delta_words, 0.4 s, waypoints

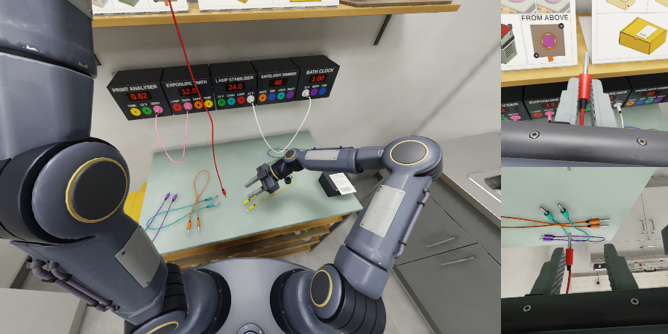R -5 595 372, -76 62 -20, 25 0 -97, 42. L -156 -14 488, 0 43 91, 100 0 0, 12. Base. Head 0 50. Camera 740, 0 77 64, 100 0 0

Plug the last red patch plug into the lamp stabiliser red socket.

R right 0 L close 12
